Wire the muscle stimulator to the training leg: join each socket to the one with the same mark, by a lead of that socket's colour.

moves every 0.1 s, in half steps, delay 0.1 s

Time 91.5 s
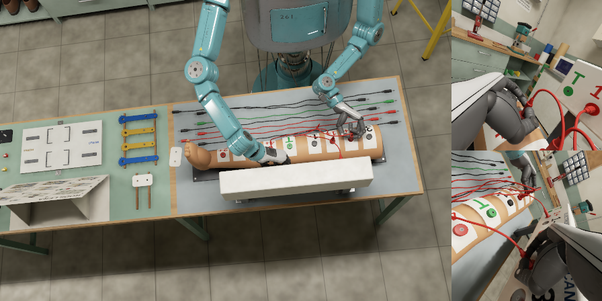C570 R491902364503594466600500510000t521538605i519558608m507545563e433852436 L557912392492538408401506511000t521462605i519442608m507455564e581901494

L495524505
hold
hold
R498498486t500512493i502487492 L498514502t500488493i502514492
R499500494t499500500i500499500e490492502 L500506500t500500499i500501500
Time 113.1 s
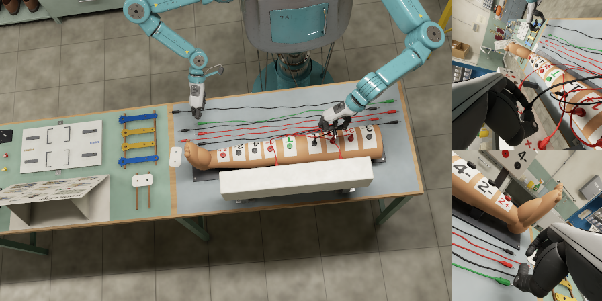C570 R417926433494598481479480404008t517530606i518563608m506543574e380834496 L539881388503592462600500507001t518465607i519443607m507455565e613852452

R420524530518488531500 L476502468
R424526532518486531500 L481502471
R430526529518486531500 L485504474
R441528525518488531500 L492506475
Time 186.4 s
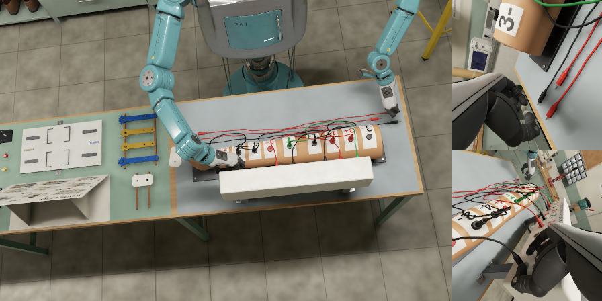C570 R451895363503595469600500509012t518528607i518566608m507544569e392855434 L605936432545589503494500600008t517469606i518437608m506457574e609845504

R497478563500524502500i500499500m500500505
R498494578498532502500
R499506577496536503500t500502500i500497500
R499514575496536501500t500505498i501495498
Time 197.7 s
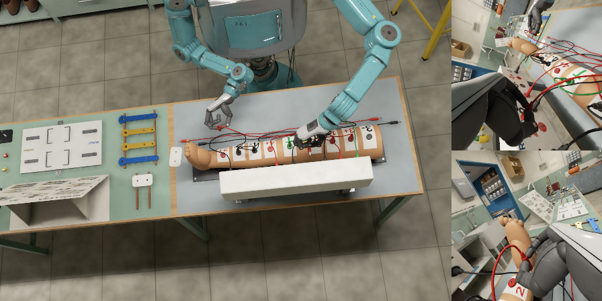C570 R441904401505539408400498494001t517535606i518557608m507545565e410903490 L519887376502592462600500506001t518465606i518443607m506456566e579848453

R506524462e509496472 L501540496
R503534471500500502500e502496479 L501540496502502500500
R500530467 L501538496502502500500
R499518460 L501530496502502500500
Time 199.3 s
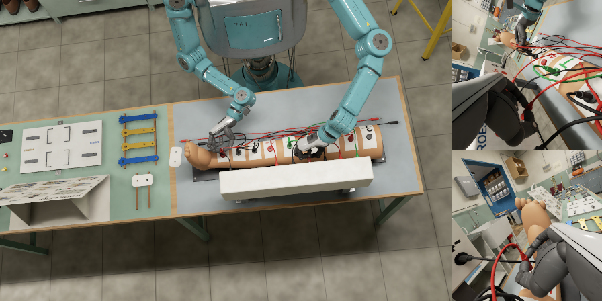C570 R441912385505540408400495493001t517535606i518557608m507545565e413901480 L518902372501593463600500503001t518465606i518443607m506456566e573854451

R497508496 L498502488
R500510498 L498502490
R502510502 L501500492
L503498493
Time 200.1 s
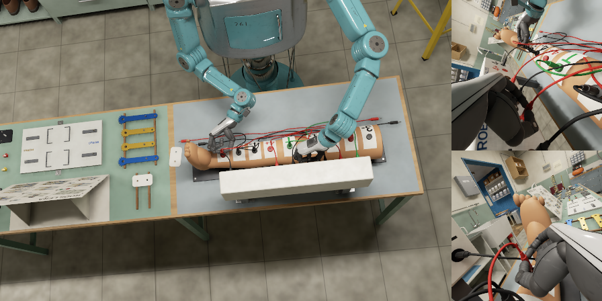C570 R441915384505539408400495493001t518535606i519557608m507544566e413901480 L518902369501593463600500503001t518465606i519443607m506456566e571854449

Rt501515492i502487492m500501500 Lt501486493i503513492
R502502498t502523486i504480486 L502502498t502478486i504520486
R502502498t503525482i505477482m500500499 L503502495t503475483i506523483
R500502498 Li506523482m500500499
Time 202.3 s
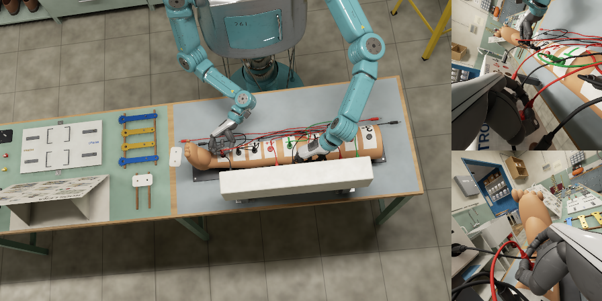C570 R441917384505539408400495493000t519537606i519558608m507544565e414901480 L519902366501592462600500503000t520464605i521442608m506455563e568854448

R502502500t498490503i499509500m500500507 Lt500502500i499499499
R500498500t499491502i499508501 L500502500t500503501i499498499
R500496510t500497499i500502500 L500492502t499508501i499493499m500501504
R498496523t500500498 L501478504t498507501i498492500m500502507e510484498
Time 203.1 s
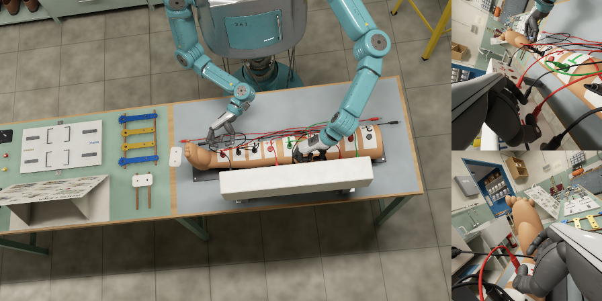C570 R441915392505540409401494492012t517528606i518566608m507544574e411902485 L519895369502592462600500504012t518472606i517433608m506457571e572851449

R498486535520482523500 L538482564500478498500i500501500
R493496528523480524500t500502500i500498500e457496510 L545492571498474498500t500503500i500497500m500500501
R484502523521480525500t500505498i500495498 L547496573498472500500t499509501i499492500
R477504520520480523500t500501500i500498500 L550500574498474500500t498512502i498486502
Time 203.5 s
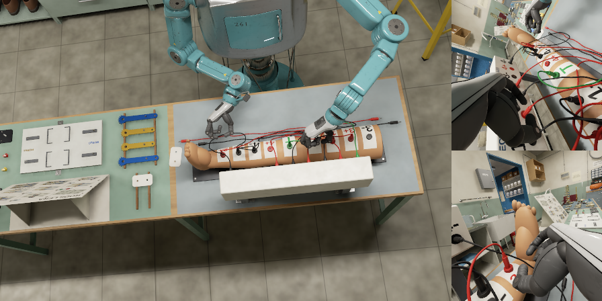C570 R440914400509555417405480476010t518529607i518565608m507544574e404902489 L528891383509592461598499521014t518473606i517433608m506457574e587849460

R471506519522480522500t500505498i501495498 L552502574498474500500t497516511i498483511
R467506518523480524500t501511495i502490495m500500497 L553504572498474500500t498515515i499485517
R462508517521480525500t500499501i500501501m499500501 L553504570498472500500t500513515
R462508515520480523500t500496502 L555504569500472500500t503508508i500496506
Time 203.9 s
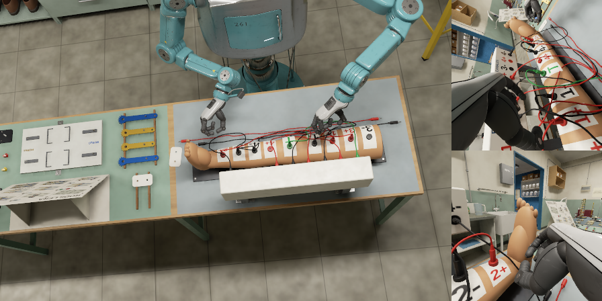C570 R434915404510569428414469459000t518537603i519557604m507544572e393900491 L540892398517591462592500540042t515491619i515412622m506457574e600847476

R462508515522480522500m500500502e439474499 L559506567500472500500t501503503i500498501
R462510513522480522500 L560508564500472498500t501501501
R464512513522480522500 L562510562500472498500t498500500
R464512513522480522500 L563512560500472500500
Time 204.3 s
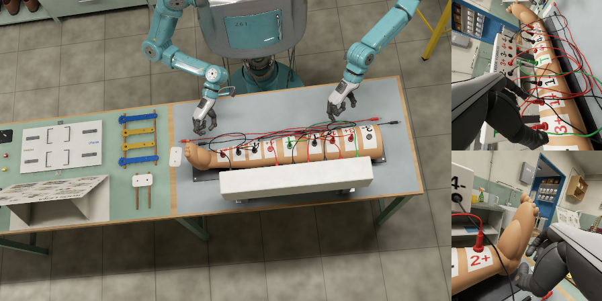C570 R426918408507581441428464441007t518531606i518563608m506544574e380895491 L552893413525590466581500558049t517497624i515409625m506457574e607841493

R465512510523478524500 L565514558500470500500
R467512508521478525500 L564518554500468500500
R469514508520480523500 L564522550500468500500
R469514508522480522500 L561524546500468500500
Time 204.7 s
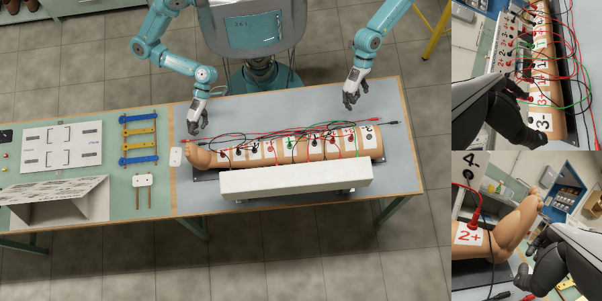C570 R418921411500589455445463425007t518531606i518563608m507544574e370889491 L566896425532590471566500575049t515497624i515409625m506457574e611832509

R468514506523480524500 L556528541500468500500
R468516504523480524500 L551532536500468500500
R470518503522480522500e471468483 L544538531502470500500
R470516501522480522500 L537544526502468498500
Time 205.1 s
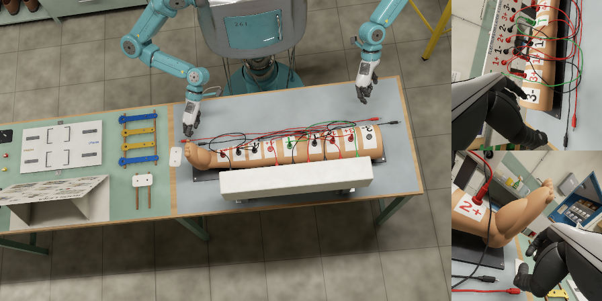C570 R411925412489595470463468413007t518531606i518563608m507544574e363882489 L578903434538590480547500588049t515497624i515409625m506457574e610825516

R470516501522480522500 L530552519500468498500
R471516499520480523500 L524556512500468498500
R473518497520480523500 L519562505500468498500
R473520497523480524500 L514566500500468498500
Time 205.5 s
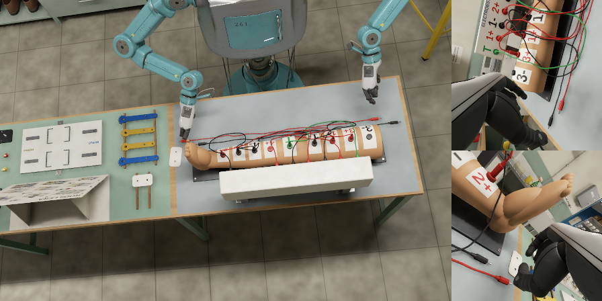C570 R404928413477596482482477404007t518531606i518563608m507544574e359876485 L585914438543590489525500597049t515497624i515409625m506457574e611829514

R477520494523480524500 L511570496500470498500
R481522493522480522500 L509570492500470498500
R485524495522480522500 L506562491500470500500e486554454
R489526496520480521500 L505550491500474500500
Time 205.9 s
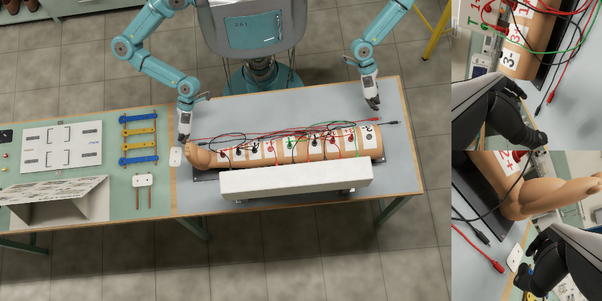C570 R398933412460591494501494400007t518531606i518563608m507544574e358874481 L587930438545589500500500600049t515497624i515409625m506457574e609844504

R495518497513488514500 L503528493500484498500
hold
L500500500
hold
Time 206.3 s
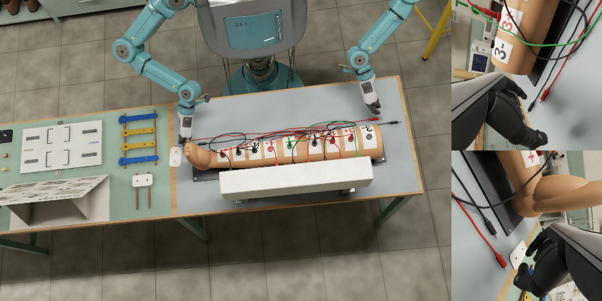C570 R398936412454589497507500400007t518531606i518563608m507544574e359874479 L588934437546589504493500600049t515497624i515409625m506457574e607847501

hold
hold
hold
L500498498
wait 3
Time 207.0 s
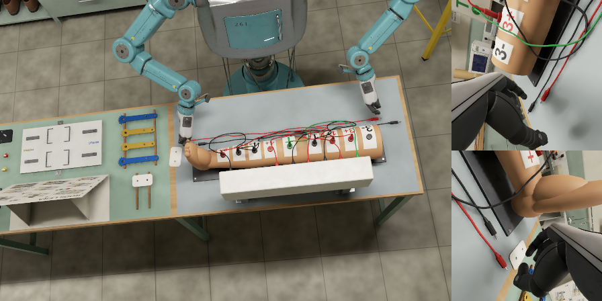C570 R398936412455589497507500400007t518531606i518563608m507544574e359874479 L588933437546589504493500600049t515497624i515409625m506457574e607847501

L499522494498502502500
L500542488
L501546482
L500540480
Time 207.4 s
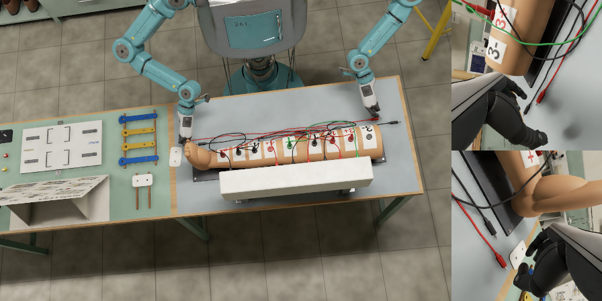C570 R398936412455589497507500400007t518531606i518563608m507544574e359874479 L588939435545589503494500600049t515497624i515409625m506457574e607850499

L499534484
L501526492
L499520496
L500514500
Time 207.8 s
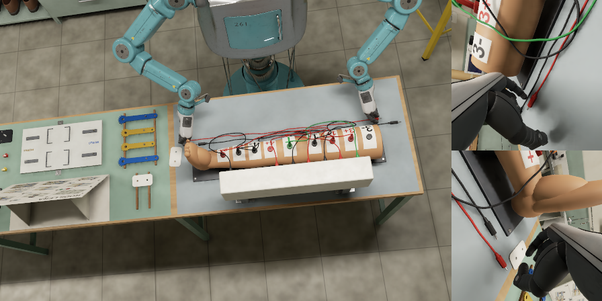C570 R398936412455589497507500400007t518531606i518563608m507544574e359874479 L588946432545589502494500600049t515497624i515409625m506457574e604856496

L500508510
L498502521
L499500527
L499500527
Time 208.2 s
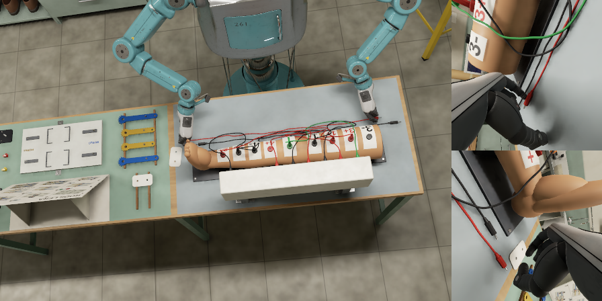C570 R398936412455589497507500400007t518531606i518563608m507544574e359874479 L587947434545589502494500600049t515497624i515409625m506457574e604856497

L498500525
L500498522i500504497
L500488510t501495494i500510487
L500478498t501489486i501512483
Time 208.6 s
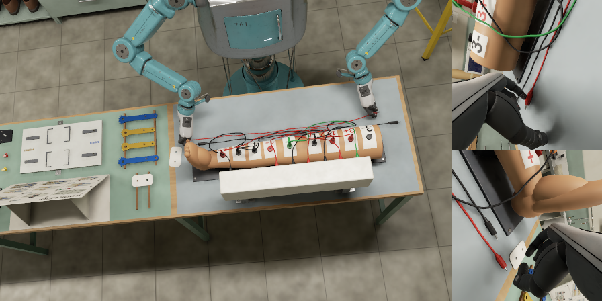C570 R398936412455589497507500400007t518531606i518563608m507544574e359874479 L587947439545589502494500600047t515496624i515412623m506457574e605855499

L500478490500498500500t501489484i501510487
L500482490500494500500t500491487i501510494
L502484487500494500500t501489494i501510499
L500484488500494500500i502511500
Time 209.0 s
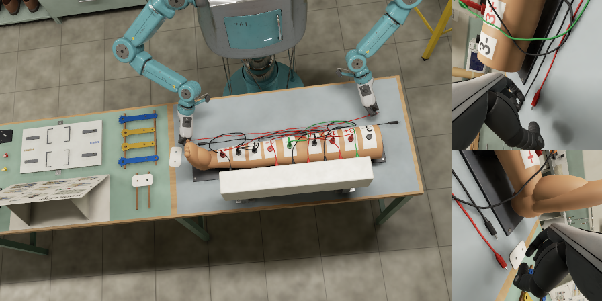C570 R398936412455589497507500400007t518531606i518563608m507544574e359874479 L587942438545589504491500600026t516483608i516427608m506457574e606853500

L500486490500494500500t501489499i501505500
L500486490500494500500i501505500
L500486488t501495500
L500488486500496500500t499504499i500505498
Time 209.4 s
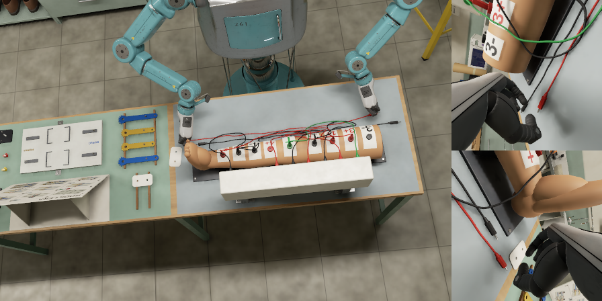C570 R398936412455589497507500400007t518531606i518563608m507544574e359874479 L587939436545589505487500599010t517471606i518435608m506457574e606852499

L500490488500494500500t500496497i502511495m500500498
L502492487500494500500t500499500i499500500m500499500
L501494486500494500500i499497502m500500501
L500494486500494500500t501500501
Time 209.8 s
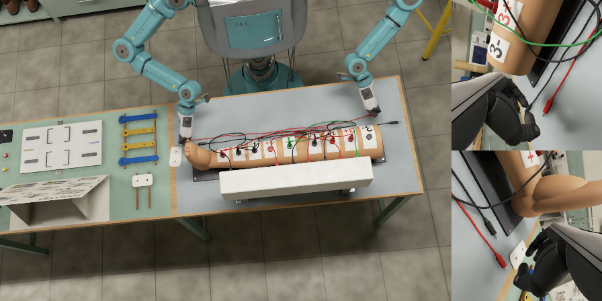C570 R398936412455589497507500400007t518531606i518563608m507544574e359874479 L587937432544589507483500599007t517470606i518439607m506456574e605853497

L500492486500494500500
L500492488500494500500i500499500
L501496492
hold
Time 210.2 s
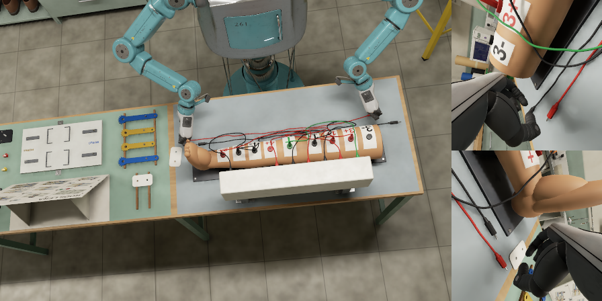C570 R398936412455589497507500400007t518531606i518563608m507544574e359874479 L587936430544589509479500598008t518470606i518437608m506457575e605853495

hold
hold
R500520500 L500518502500498500500
R500538500 L500536502502496498500e489518484
R502548500 L498546500502494498500
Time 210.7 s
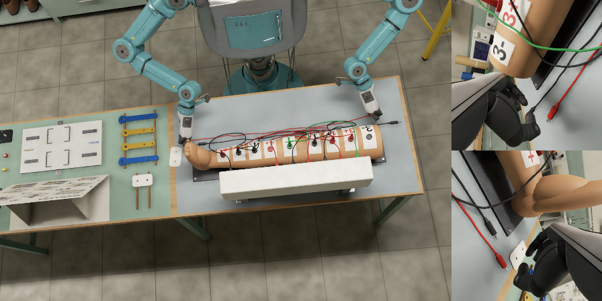C570 R398938412455589497507500400007t518531606i518563608m507544574e360876479 L587938430544589510478500598008t518470606i518436608m506457575e603855494

R502548500 L498544498500494500500
R500544500 L498544502500496500500
R500538500 L500538502500498500500
R500528500 L500528500
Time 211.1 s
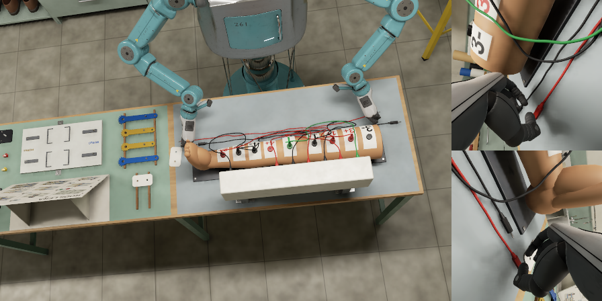C570 R398947412455589497507500400007t518531606i518563608m507544574e363879480 L587946430544589512475500597008t518470606i518436608m506457575e601860491

R500518500 L500520498
R500512500 L500514500
R500510500 L500508502
L498506500
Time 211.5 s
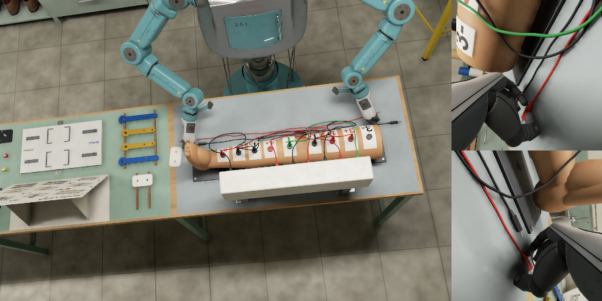C570 R398951411454589497507500400007t518531606i518563607m507544574e364881480 L587951430544589512474500597008t518470606i518437608m506457575e599862491

Ri499501501
L498504500
Rt500502501i500499501 Lt499498501i500502501
Rt500505501i500496501 Lt500495501i501504501
hold
Ri501496501 Li500505500
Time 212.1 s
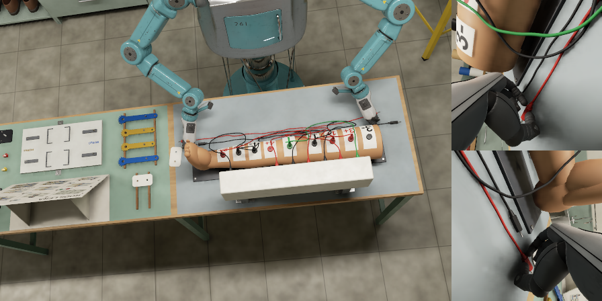C570 R398951411455589496507499400005t517532606i518562607m507544574e365881480 L587951430544589511474500597006t517468606i518437608m506457575e599863491

Rt501502500i501495501 Lt500498500i500505500
Rt501497500i500500501 Li500505500
Rt501499499i500499499m500500499 Lt500502499i500501499m500500499
Rt501502498i500497498m500500497 Lt501500498i501502498m500500498
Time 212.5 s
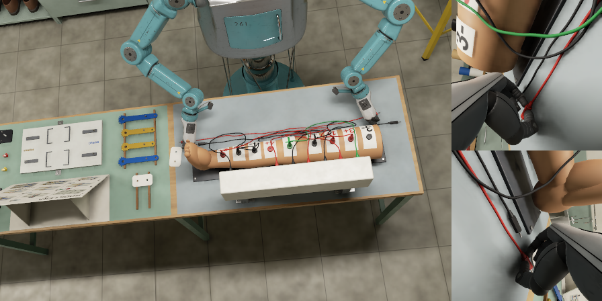C570 R398951411455589496507499400001t517535607i519559608m507544574e365881480 L587951430544589511474500597001t517465607i518442608m506457575e599862491

Rt501504498i501496498 Lt501497497i501504497m500500497
Rm500500497 Li501503499m500500497
Rt501504499i501496499m500500497 Lt500496499i500504499m500500497
Rm500500497 Lt500496499m500500497
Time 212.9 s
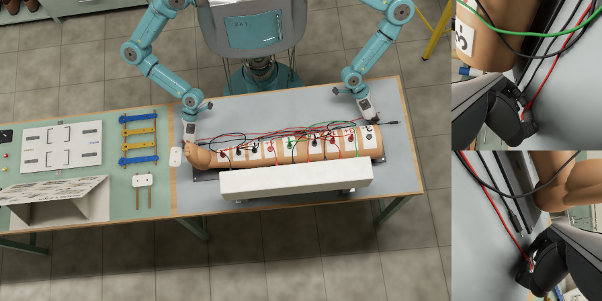C570 R398951411455589496507499400001t517535605i519558606m507544571e365881480 L587951430544589511474500597001t518465605i519442606m507457571e599863491

Rm500500497 Lm500500497
Ri500495499m500500497 Li501505499m500500497
Rm500500497 Lm500500497
R501506506 L500502502t501495498m500500497
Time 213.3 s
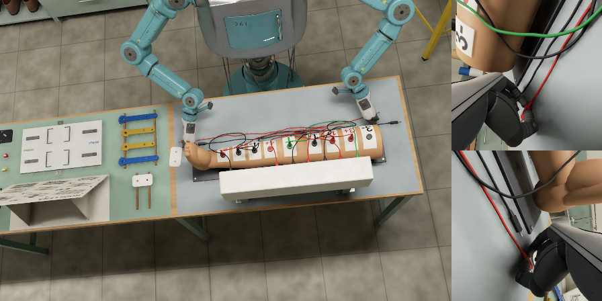C570 R398951411455589496507499400001t517535605i518558607m507544567e365881480 L587951430544589511474500597001t518465606i519442607m507457567e599863491

R500498510t501505498m500500497 L499496508i501505498m500500497
R502490520i501494498e486488502 L497488517t501494498i501506498m500500497
R499482539m500501498 L495480531t500495498m500499498
R498478557t501504498i501496498m500501498 L496478545t500497499i500503499
